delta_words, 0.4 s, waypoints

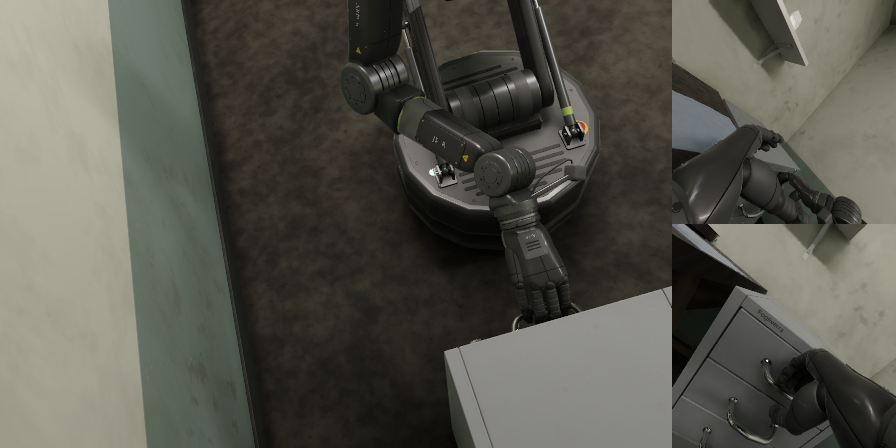R 161 976 320, 10 90 -42, 21 -43 -88, 32, tips 15 23 124, 21 70 126, 4 71 125, -12 71 122, -28 73 109. L 381 815 458, -100 1 -10, -9 27 96, 96, tips 15 12 123, 21 -106 124, 4 -106 125, -13 -107 122, -28 -104 102. Camera 1021, -16 88 44, 98 18 0

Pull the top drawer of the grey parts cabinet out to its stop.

R right 1 down 8 near 4 tipaway 0 close 16t500508500i500489500m500491500r500491500l500491500 L right 0 tipaway 0
